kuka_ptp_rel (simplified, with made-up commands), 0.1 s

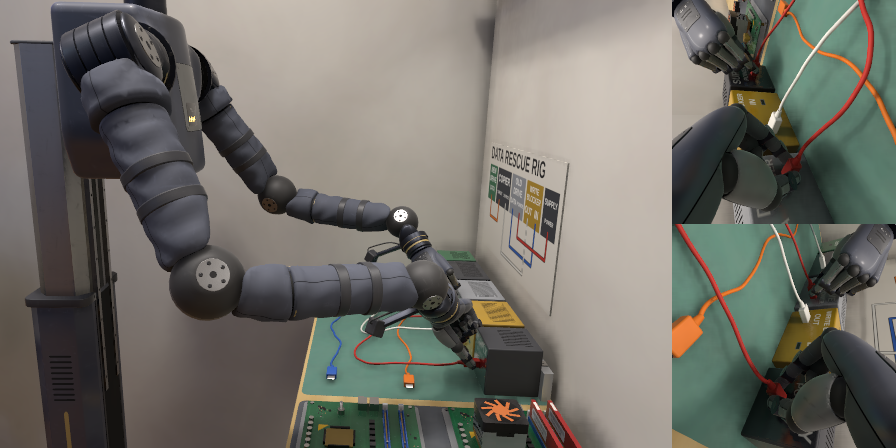R joints 24 23 -29 74 61 -45 -91, 616 -158 44, 57 -5 -82, 10 100 0, 0, tips 16 36 124, 16 58 126, 7 45 62, -10 43 56, -22 42 51. L joints 32 11 -32 62 61 -49 -101, 637 57 44, 57 -6 -82, 10 100 0, 0, tips 16 -37 123, 16 -58 124, 7 -45 62, -10 -43 55, -22 -42 50. Torso joints 819. Base. Camera 341 -974 466, 5 97 -22, 100 -4 2

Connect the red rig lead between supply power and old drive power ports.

R: GRIP(0.0)
R: SET_thumb({thumb_x -1.0, thumb_y -9.1, thumb_z 4.0})
R: SET_index({index_x -1.2, index_y 9.5, index_z 5.0})
L: SET_thumb({thumb_x -1.6, thumb_y 8.4, thumb_z 3.2})
L: SET_index({index_x -1.0, index_y -7.4, index_z 2.4})
